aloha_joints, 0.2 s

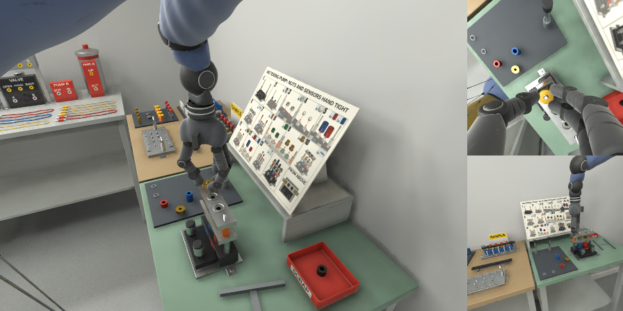R joints 126 44 -128 128 -66 13 -133, 606 -240 1022, -1 1 -100, 53 -85 -1, 15, tips 0 -21 176, 15 17 178, -15 17 177. Torso joints 704. Camera 284 -696 1435, 57 63 -53, 73 -68 -2
[2.196, 0.761, -2.226, 2.230, -1.144, 0.233, -2.329, 0.10, 0.000, -0.021, 0.176, 0.015, 0.017, 0.178, -0.015, 0.017, 0.177, 0.704]

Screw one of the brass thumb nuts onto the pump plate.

[2.177, 0.776, -2.200, 2.232, -1.165, 0.225, -1.994, 0.00, 0.000, -0.007, 0.171, 0.015, 0.007, 0.174, -0.015, 0.007, 0.174, 0.704]
